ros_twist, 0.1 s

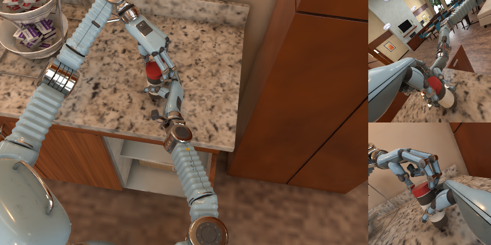R 583 307 998, -38 85 -36, 89 45 10, 54, tips 16 56 128, 25 126 128, 6 127 127, -12 127 122, -28 123 106. L 592 302 1066, -1 -1 -100, -23 97 -1, 65, tips 15 -47 129, 25 -129 128, 6 -129 128, -10 -64 58, -22 -63 51. Camera 264 -251 1841, 32 39 -86, 81 -59 4

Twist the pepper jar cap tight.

right_twist: {linear: {x: 0.003, y: 0.003, z: 0.001}, angular: {x: -0.01, y: 0.00, z: -0.18}}
right_gripper: {position: 0.040}
right_thumb: {thumb_x: 0.000, thumb_y: 0.000, thumb_z: 0.000}
right_index: {index_x: 0.000, index_y: 0.000, index_z: 0.000}
right_middle: {middle_x: 0.000, middle_y: 0.000, middle_z: 0.000}
right_ring: {ring_x: 0.000, ring_y: 0.000, ring_z: 0.000}
right_little: {little_x: 0.000, little_y: 0.000, little_z: 0.000}
left_twist: {linear: {x: 0.002, y: 0.001, z: -0.010}, angular: {x: 0.00, y: 0.00, z: 0.26}}
left_gripper: {position: 0.065}
left_thumb: {thumb_x: 0.000, thumb_y: 0.000, thumb_z: 0.000}
left_index: {index_x: 0.000, index_y: 0.000, index_z: 0.000}
left_middle: {middle_x: 0.000, middle_y: 0.000, middle_z: 0.000}
left_ring: {ring_x: 0.000, ring_y: 0.000, ring_z: 0.000}
left_little: {little_x: 0.000, little_y: 0.000, little_z: 0.000}
